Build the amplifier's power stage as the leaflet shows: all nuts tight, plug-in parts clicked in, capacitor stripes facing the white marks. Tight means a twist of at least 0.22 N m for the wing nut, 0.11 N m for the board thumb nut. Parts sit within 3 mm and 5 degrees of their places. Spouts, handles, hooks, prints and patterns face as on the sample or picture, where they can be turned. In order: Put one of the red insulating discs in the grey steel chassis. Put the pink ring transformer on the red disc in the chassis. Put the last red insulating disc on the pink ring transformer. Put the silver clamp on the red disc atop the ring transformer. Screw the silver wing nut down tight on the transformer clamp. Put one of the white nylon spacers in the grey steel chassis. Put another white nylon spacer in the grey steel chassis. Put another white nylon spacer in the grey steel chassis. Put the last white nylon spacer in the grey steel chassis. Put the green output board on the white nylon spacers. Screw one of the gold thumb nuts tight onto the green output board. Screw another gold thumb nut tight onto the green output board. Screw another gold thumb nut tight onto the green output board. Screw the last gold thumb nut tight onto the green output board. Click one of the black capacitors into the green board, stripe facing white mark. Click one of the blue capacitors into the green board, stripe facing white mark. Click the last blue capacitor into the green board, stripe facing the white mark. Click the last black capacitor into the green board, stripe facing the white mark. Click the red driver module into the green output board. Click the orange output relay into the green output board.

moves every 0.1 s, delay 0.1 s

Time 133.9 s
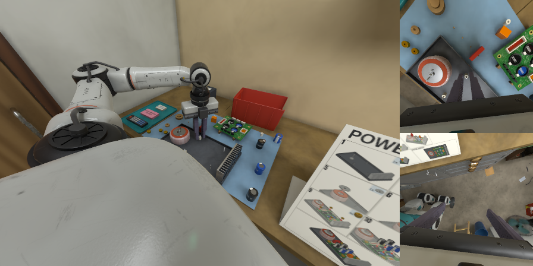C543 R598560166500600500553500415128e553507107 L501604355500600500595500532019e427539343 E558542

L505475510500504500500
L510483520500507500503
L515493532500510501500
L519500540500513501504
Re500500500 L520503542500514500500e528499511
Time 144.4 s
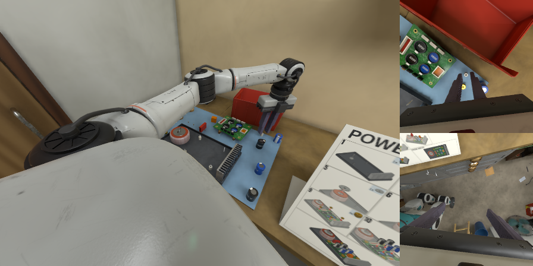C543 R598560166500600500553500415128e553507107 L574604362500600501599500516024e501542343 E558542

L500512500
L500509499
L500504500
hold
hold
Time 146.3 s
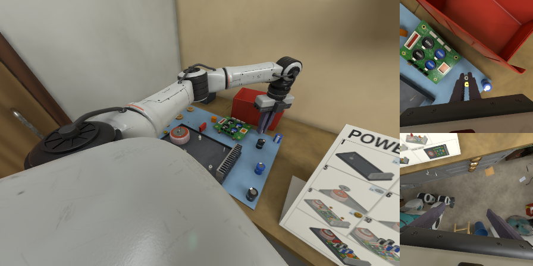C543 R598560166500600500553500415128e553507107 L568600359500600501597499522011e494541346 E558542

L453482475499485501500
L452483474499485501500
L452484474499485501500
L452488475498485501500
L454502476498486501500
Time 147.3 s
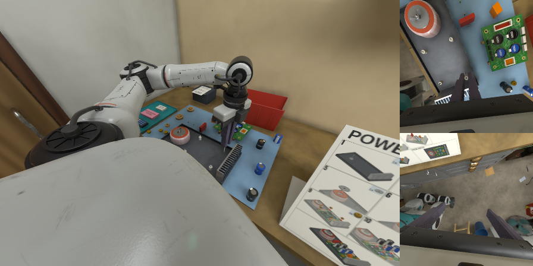C543 R598560166500600500553500415128e553507107 L526597337500600501577500563011e453541352 E558542

L500500500
hold
hold
hold
L500503500
L501506500
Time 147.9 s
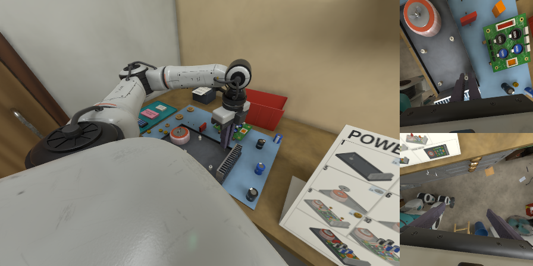C543 R598561166500600500553500415128e553507107 L525598337500600501577500564011e453541352 E558542

L500508501
L500509501
L500513500
L500517500
L500514500
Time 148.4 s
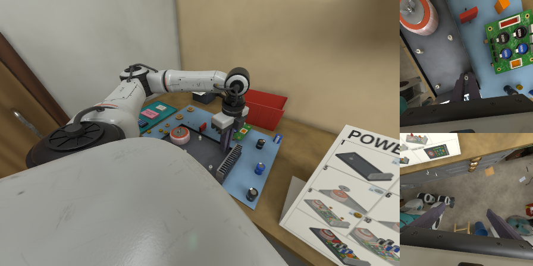C543 R598561166500600500553500415128e553507107 L526603337499600501577500564011e453543352 E558542

L500509500
L500504500
hold
hold
L500500500500500500510
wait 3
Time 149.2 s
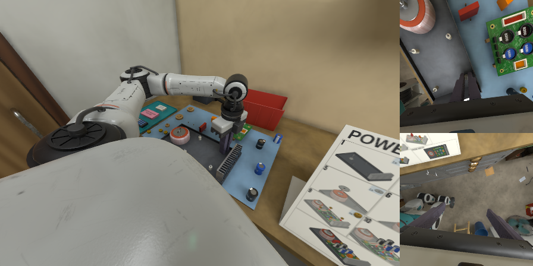C543 R598561166500600500553500415128e553507107 L526607337500600501577500564011e452544352 E558542

hold
hold
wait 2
L500495500
L500488500
L500478500
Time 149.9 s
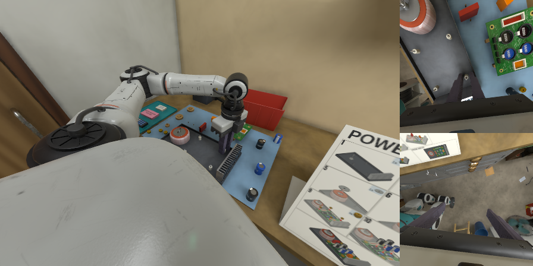C543 R598561166500600500553500415128e553507107 L525606337500600501577500564021e452544352 E558542

L502472501500500500505
L508476509500499500500e509491502
L517485518499497500512
L525495527499495500500
L531502533500495500508
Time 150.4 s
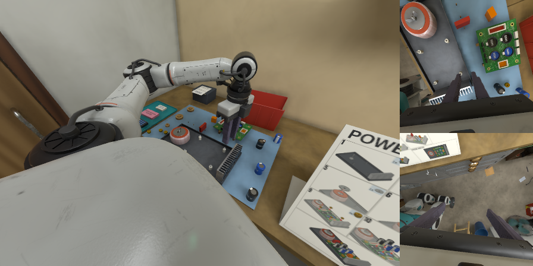C543 R598560166500600500553500415128e553507107 L531595342500600500575500566033e456540353 E558542

L533504535501495500500
L533505536501494500504
L532506535501494500500
L529507532501495500500
L519509521501497499500
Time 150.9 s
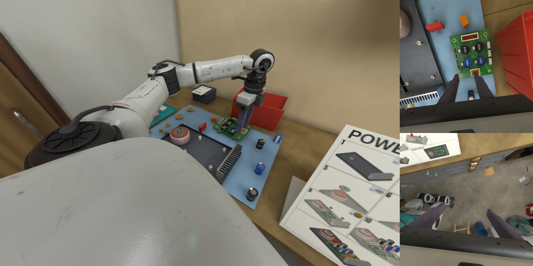C543 R598560166500600500553500415128e553507107 L548597361499600499567502574045e474541352 E558542

L509511510
L503508503
L501503501
hold
hold
L500505500500499500500
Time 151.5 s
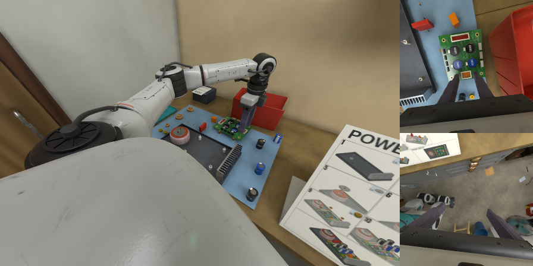C543 R598560166500600500553500415128e553507107 L552600365500600500566500575045e479542351 E558542

L500510500
L500511500
L500509500
L500505500
hold
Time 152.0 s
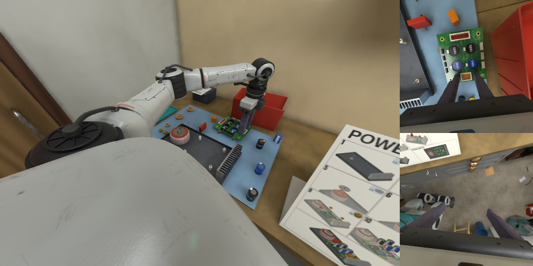C543 R598560166500600500553500415128e553507107 L552604365500600500565500576045e479544351 E558542

hold
L500500500500500500460
L500500500500500500460
L500500500500500500460
hold
L500500500500500500467
hold
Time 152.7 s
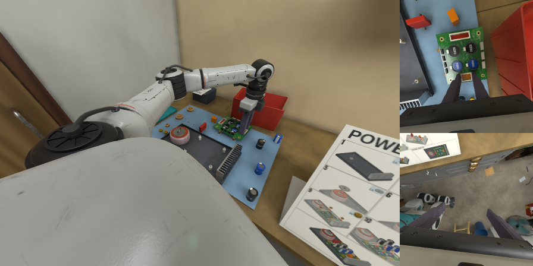C543 R598560166500600500553500415128e553507107 L552605365500600500565500576033e479544351 E558542

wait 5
L500486500
L498472499
L492467491
Re500501500 L483470481500499500500e483487503
L474476471
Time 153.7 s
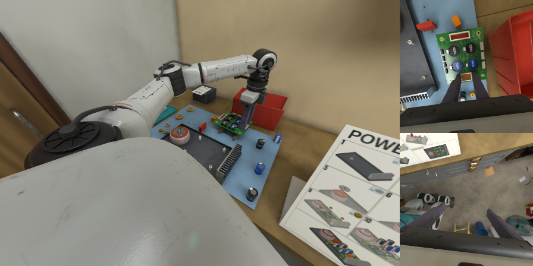C543 R598560166500600500553500415128e553507107 L551597364500600500565500576033e477541352 E558542

L467483465500498501500
L464490461
L463496460499498501500
L463500460
L464503460498498500500
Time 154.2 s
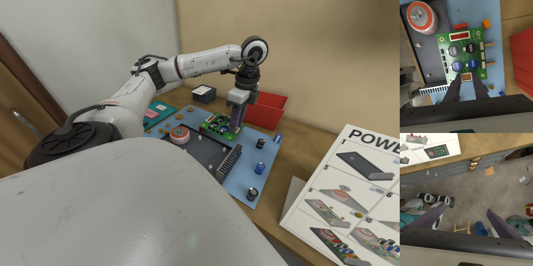C543 R598560166500600500553500415128e553507107 L533587345500600501563499578033e461538353 E558542

L467512463499498501500
L472520469499498501500
L482522481
L492519492
L498511497
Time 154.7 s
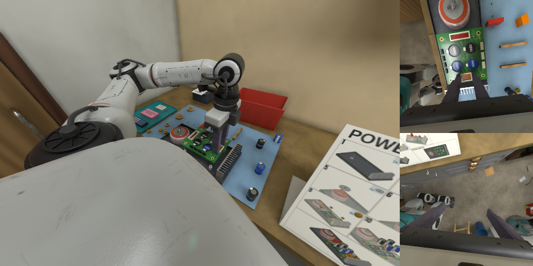C543 R598560166500600500553500415128e553507107 L517594328500600500560500580033e447540351 E558542

L500503499
hold
hold
L500503500
L500506500
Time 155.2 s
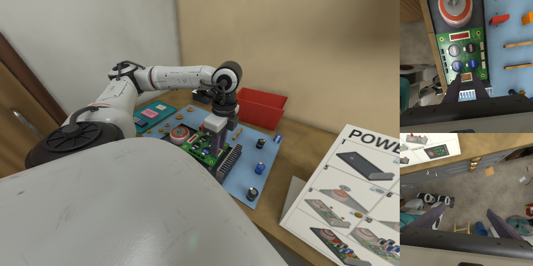C543 R598560166500600500553500415128e553507107 L517597327500600499560501580033e446541351 E558542

L500508500
L500508500
L500508500
L500508500
L500505500
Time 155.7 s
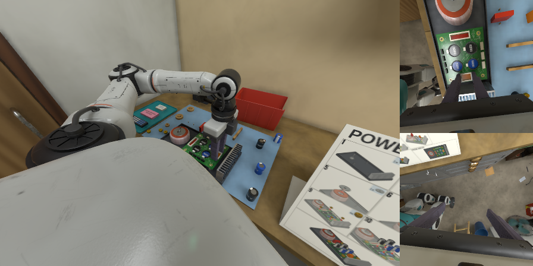C543 R598560166500600500553500415128e553507107 L517602327500600499560501580033e446542351 E558542

hold
hold
L499500500500500500510
hold
L500500500
hold
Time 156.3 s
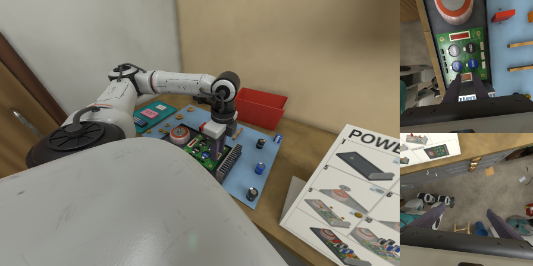C543 R598560166500600500553500415128e553507107 L517603327500600500560500580033e446542351 E558542

hold
hold
L500491500
L501481501500500500497
L508473504500496500500e510491503
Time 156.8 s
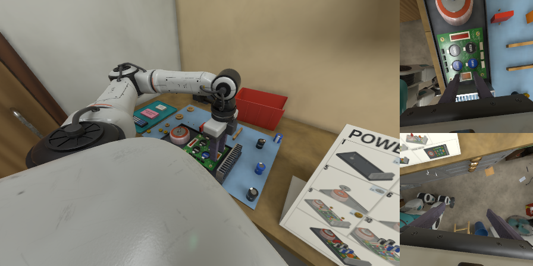C543 R598560166500600500553500415128e553507107 L517600327500600499560501580043e446542351 E558542

L516471507500491500500e518490504
Re500499500 L523477510500486500500e525493504
L528486512500483500500e528495503
L530493513500482500494
L531498514501482500491
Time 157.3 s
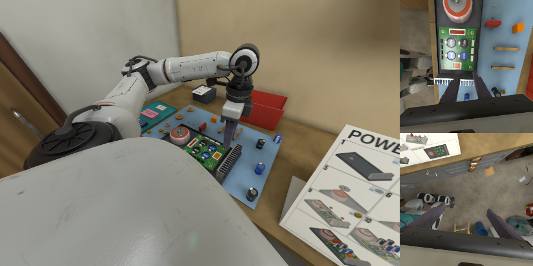C543 R598560166500600500553500415128e553507107 L528589332500600499540501591034e456538352 E558542

L531500514501482500500
L530501514501482500500
L530502513500482500500
L530503513500482499500
L530504514501483499500
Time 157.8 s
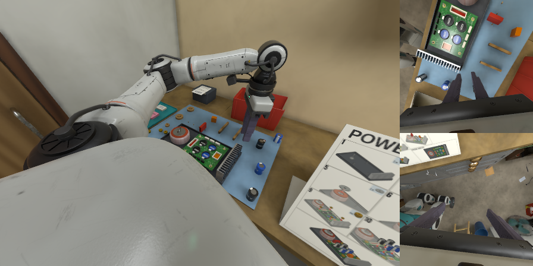C543 R598560166500600500553500415128e553507107 L543589339499600499510501599031e472537352 E558542

L530505514501483500497
L531506513501482500497
L531507513501482499500
L530507514501482499500
L529508514501483499500
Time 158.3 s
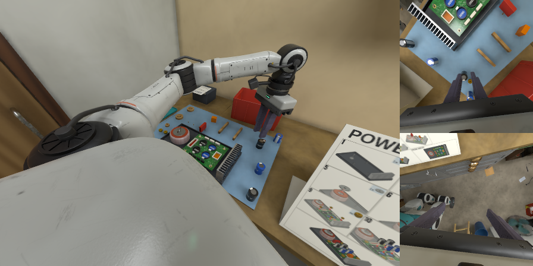C543 R598560166500600500553500415128e553507107 L562592347499600499473501596028e487538349 E558542

L524515511501486499500
L517522507501490500500
L509522504500495500500
L503518501
L500510500
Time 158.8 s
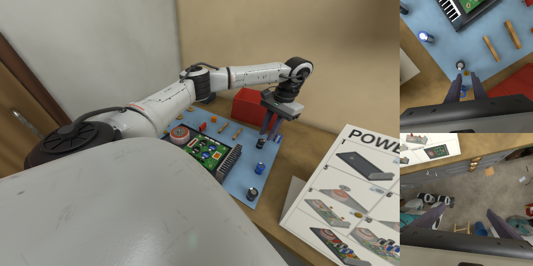C543 R598560166500600500553500415128e553507107 L572601351499600499454500589028e498541345 E558542

L500503500501500499500
L500500500
hold
L500500500500499500500
L499503500500494500500
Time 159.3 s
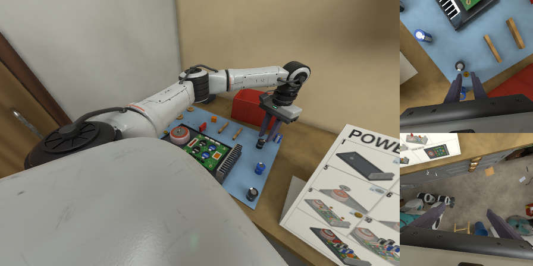C543 R598560166500600500553500415128e553507107 L572603351500600500454500589028e497542345 E558542

L499506500500489500500
L499509500500491500500
L500510500
L500508500
L500506500
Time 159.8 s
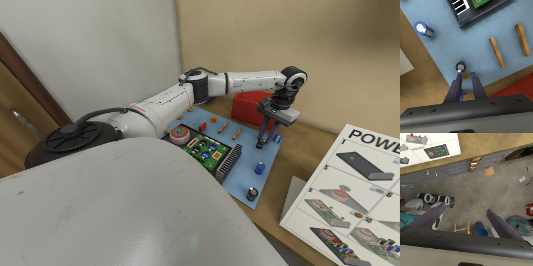C543 R598560166500600500553500415128e553507107 L571607351500600500444500583028e496544345 E558542

L500504500
hold
hold
L500500500500500500472
hold
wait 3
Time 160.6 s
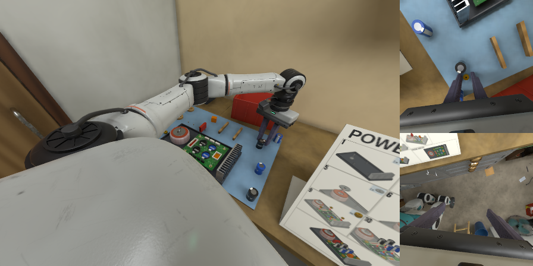C543 R598560166500600500553500415128e553507107 L571608351500600500444500583028e496544345 E558542

hold
hold
hold
L500493500
L500484500
L497472499500497500500
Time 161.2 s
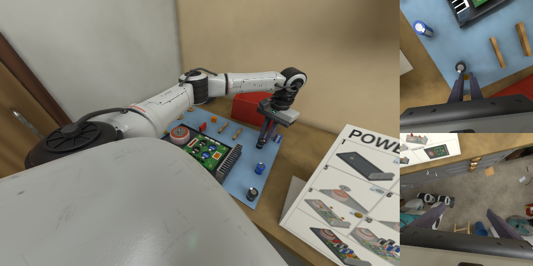C543 R598560166500600500553500415128e553507107 L571606351500600500444500583016e496544345 E558542

L492464497500494500500
L484470495500489500500
L478482493499484500500
L475490492499482501500
L475494492499481501500
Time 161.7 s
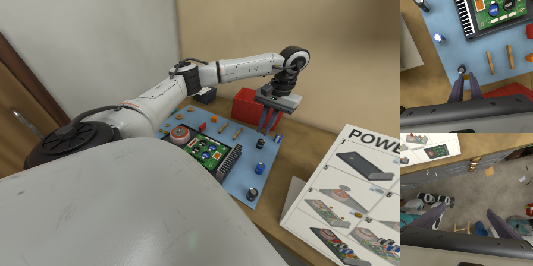C543 R598560166500600500553500415128e553507107 L563592349500600500429500570016e490539348 E558542

L475496492500481501500e477497506
L475496492500481500500e475497506
L475495492499481500500e475499505
L474495491499481501500
L474497492500481501500
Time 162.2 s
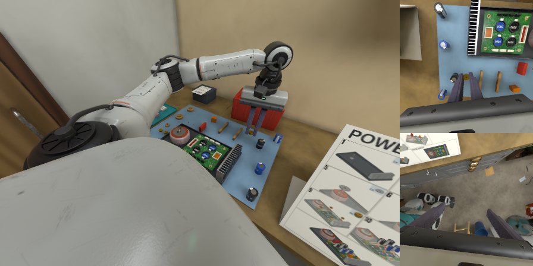C543 R598560166500600500553500415128e553507107 L549590344501600500408501540016e477538352 E558542

L475496492500481500500
L475495492499481500500
L475496492499481501500
L475499492499482501500
L476502492500482501500
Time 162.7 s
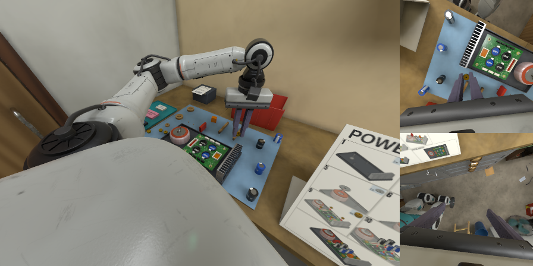C543 R598560166500600500553500415128e553507107 L535588340500600500400500505016e464538353 E558542

L477511493500483501500
L480520493500485500500
L488522496499491500500
L495519499499496500500
L499511500
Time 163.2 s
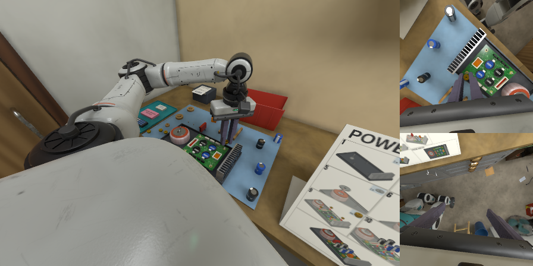C543 R598560166500600500553500415128e553507107 L526596337500600499402500480016e453540352 E558542

hold
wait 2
L500500500
L500502500
L500504500501500500500
L500506500
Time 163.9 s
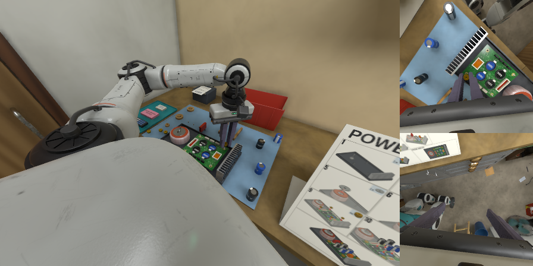C543 R598560166500600500553500415128e553507107 L526598337500600499402500479016e452541352 E558542

L500508499
L500508499
L500507500
L500505501
hold
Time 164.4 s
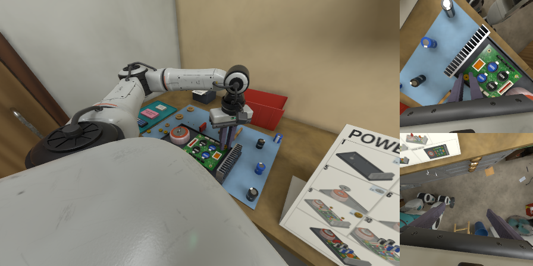C543 R598560166500600500553500415128e553507107 L526602337500600500402500479016e452542352 E558542

hold
L500501500500522500500
L500501500500544500500
L500501500500551500500e501498500
L500501500500551500500
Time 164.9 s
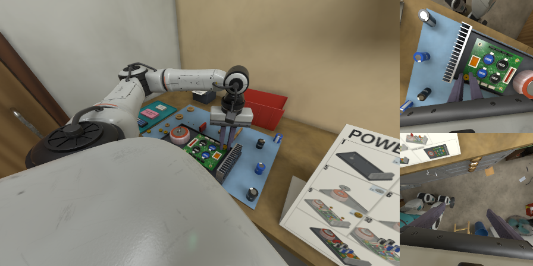C543 R598560166500600500553500415128e553507107 L526602337500600500402500521016e452542352 E558542

L500501500500552500500
L500501500500552500500
L500501500500552500500
L500501500500552500500
L500501500500552500500e500496501
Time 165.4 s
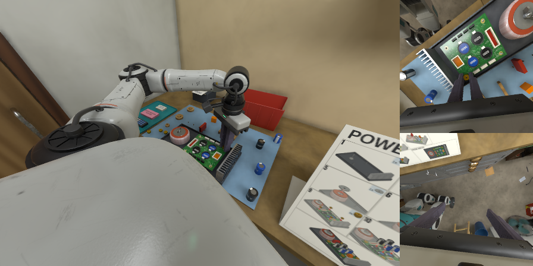C543 R598560166500600500553500415128e553507107 L526602337500600500464500593016e452542352 E558542

L500501500500551500500
L500501500500551500500
L500501500500552500500
L500501500500552500500
L500501500500552500500
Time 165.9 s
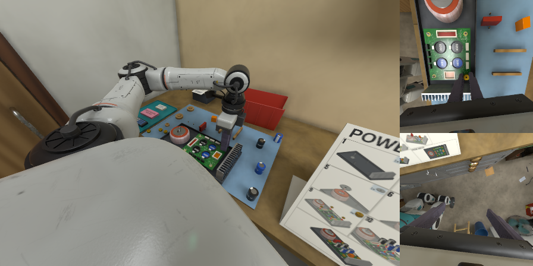C543 R598559166500600500553500415128e553507107 L526602337500600500557500582016e452541352 E558542

L500501500500552500500
L500501500500552500500
L500501500500552500500e500498500
L500501500500551500500
L500501500500551500500
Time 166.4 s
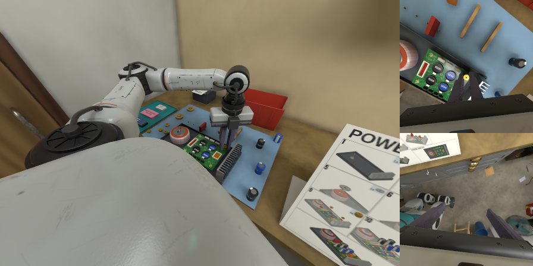C543 R598560166500600500553500415128e553507107 L526602337500600500600500497016e452542352 E558542

L500501500500552500500
L500501500500552500500
L500501500500552500500
L500501500500552500500
L500501500500550500500e500498500
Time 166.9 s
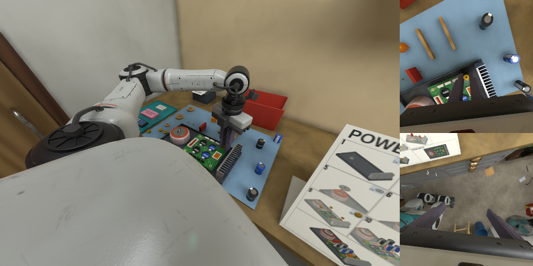C543 R598560166500600500553500415128e553507107 L526602337500600500561500421016e452542352 E558542

L500501500500541500500
L500501500500530500500
L500501500500519500500
L500501500500511500500
L500501500500505500500
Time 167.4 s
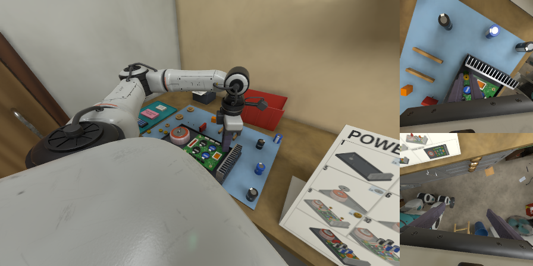C543 R598561166500600500553500415128e553507107 L526603337500600500498500400016e452542352 E558542

hold
hold
L500501500500499500510
L500501500500499500507
hold
hold
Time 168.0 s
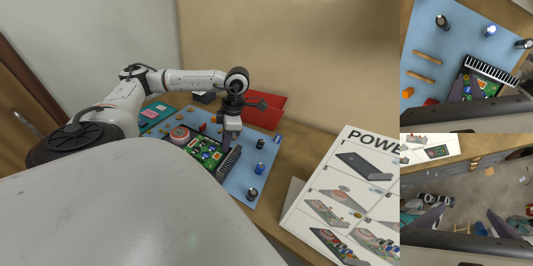C543 R598561166500600500553500415128e553507107 L526603337500600500493500400026e452542352 E558542

L500498500
L500494500
L500494500500488500500
L500497500500465500500
L500499500500450500500
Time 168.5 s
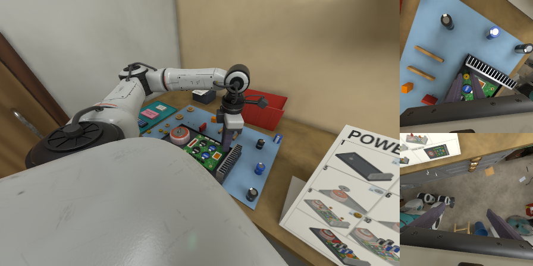C543 R598561166500600500553500415128e553507107 L525601337500600500501500400023e452542352 E558542

L500500500500446500500e499497501
L500501500500445500500
L501500500500445500500
L500500500500445500500
L500500500500445500500
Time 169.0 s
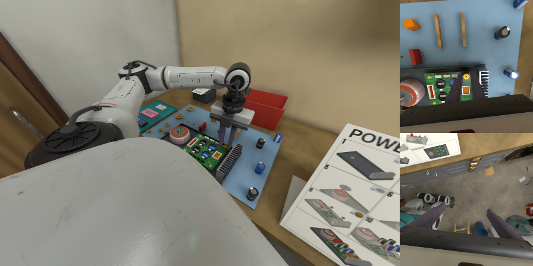C543 R598560166500600500553500415128e553507107 L526600336500600500590500456023e453541352 E558542

L500500500500445499500
L500500500500445499500
L500500500500445500500e500498500
L500500500500445500500
L500500500500445500500
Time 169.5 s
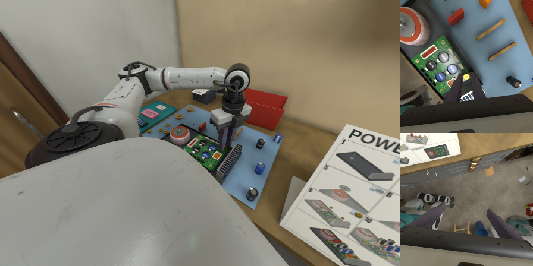C543 R598560166500600500553500415128e553508107 L526601337500600500583500556023e452542352 E558542

L500501500500445500500
L501500500500445500500
Re500500501 L500500500500445500500e499497500
L500500500500445500500
L500499500500445499500
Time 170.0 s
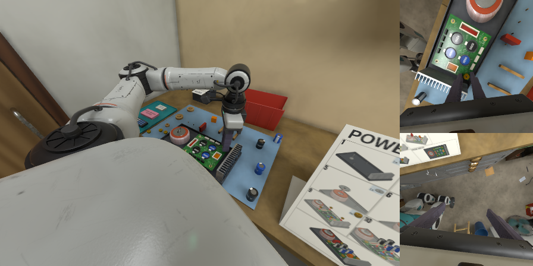C543 R598560166500600500553500415128e553507107 L525601337500600500493500600023e453541352 E558542

L500500500500445500500
L500500500500445500500
L500500500500445500500
L500500500500445500500e499496501
L500500500500445500500
